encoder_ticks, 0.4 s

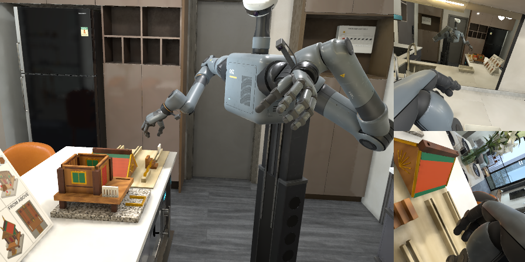R joints -41 89 -6 141 6 -66 73, 368 -398 1063, -7 -38 -92, 98 -18 0, 34, tips 17 22 123, 26 72 125, 6 72 124, -13 40 66. L joints -43 40 81 144 -121 78 -96, 330 492 1362, 75 -3 -66, -15 -98 -13, 96, tips 17 13 122, 29 -106 123, 6 -107 125, -18 -107 121. Torso joints 847. Base. Camera 734 1045 1493, -37 -89 -27, -93 37 3
1584,3058,1975,3658,2117,1296,2875,34,17,22,123,26,72,125,6,72,124,-13,40,66,1558,2507,2967,3682,672,2931,950,96,17,13,122,29,-106,123,6,-107,125,-18,-107,121,847,0,0,2048

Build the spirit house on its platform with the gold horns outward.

1447,2903,2085,3587,2082,1308,2844,34,17,22,124,25,72,125,6,72,124,-13,41,66,1559,2512,2967,3680,670,2934,953,96,17,13,122,29,-106,124,6,-107,125,-18,-107,121,846,0,0,2048
